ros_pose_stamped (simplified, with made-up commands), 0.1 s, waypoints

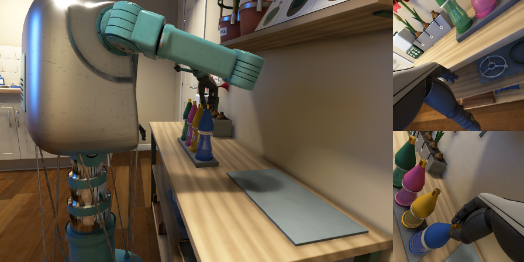R 446 -117 254, 0 -4 -100, 100 7 -1, 11, tips 15 33 125, 21 58 125, 4 58 125. L 311 302 17, 0 0 -100, -100 0 0, 96, tips 15 12 123, 21 -106 124, 4 -106 125. Base. Camera -186 -795 368, 63 74 -24, 77 -64 5
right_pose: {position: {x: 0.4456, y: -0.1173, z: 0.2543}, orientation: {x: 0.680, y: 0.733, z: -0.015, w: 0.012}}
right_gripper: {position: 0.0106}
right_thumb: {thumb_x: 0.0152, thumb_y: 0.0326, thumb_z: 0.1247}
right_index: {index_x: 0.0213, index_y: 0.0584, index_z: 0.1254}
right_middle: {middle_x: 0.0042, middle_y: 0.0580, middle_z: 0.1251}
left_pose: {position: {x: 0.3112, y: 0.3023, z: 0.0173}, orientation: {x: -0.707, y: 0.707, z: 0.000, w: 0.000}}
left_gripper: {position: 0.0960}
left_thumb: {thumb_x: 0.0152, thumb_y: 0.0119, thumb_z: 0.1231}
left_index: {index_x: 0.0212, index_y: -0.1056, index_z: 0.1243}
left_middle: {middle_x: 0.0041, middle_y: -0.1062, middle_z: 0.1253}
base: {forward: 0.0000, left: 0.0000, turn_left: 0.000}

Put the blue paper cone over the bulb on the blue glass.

right_pose: {position: {x: 0.4455, y: -0.1174, z: 0.2459}, orientation: {x: 0.680, y: 0.733, z: -0.015, w: 0.011}}
right_gripper: {position: 0.0000}
right_thumb: {thumb_x: 0.0153, thumb_y: 0.0387, thumb_z: 0.1231}
right_index: {index_x: 0.0205, index_y: 0.0544, index_z: 0.1247}
right_middle: {middle_x: 0.0044, middle_y: 0.0551, middle_z: 0.1238}
left_pose: {position: {x: 0.3112, y: 0.3022, z: 0.0173}, orientation: {x: -0.707, y: 0.707, z: 0.000, w: 0.000}}
base: {forward: -0.0003, left: -0.0001, turn_left: 0.000}
